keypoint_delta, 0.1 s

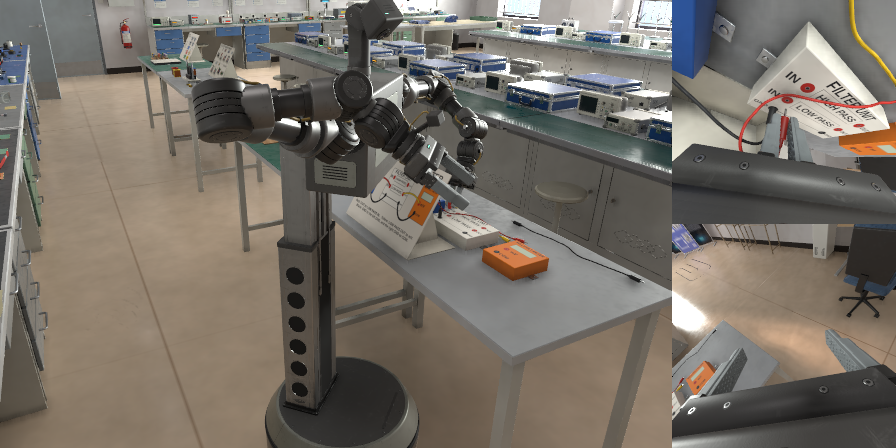R 245 380 985, 79 57 -21, -30 6 -95, 110. L 405 748 1805, -36 79 -50, 81 0 -59, 11. Base. Camera 838, 0 42 91, 100 1 0

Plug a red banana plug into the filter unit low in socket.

R500500500 L502506503487495501506495488 B500500500
